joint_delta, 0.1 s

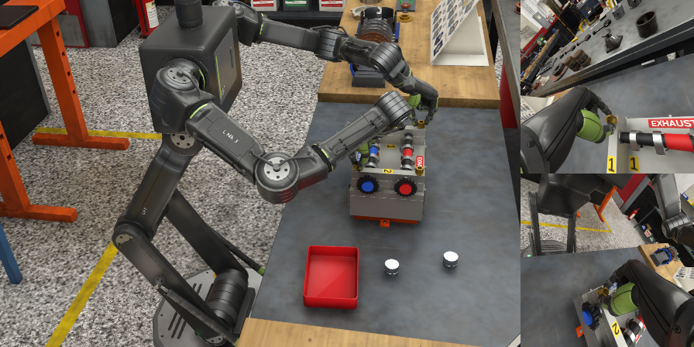R joints 65 29 -56 82 102 -101 -77, 451 -108 169, 0 1 -100, -63 78 1, 4, tips 17 34 123, 15 62 125, 6 44 63, -10 41 57, -22 41 51. L joints 68 20 -64 86 30 -99 77, 598 109 171, 1 0 -100, -89 -45 0, 5, tips 14 -32 124, 16 -61 126, 6 -43 66, -9 -40 58, -21 -40 53. Torso joints 463. Base. Camera 560 -1371 1026, -23 79 -57, 97 22 -7

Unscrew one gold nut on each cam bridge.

R477539518564478571623504t499496500i500503500m500500500r500499501l501499501 L505540493529545575404504t501503500i500496500m500500501r500500500l500500501 T498 B500500500
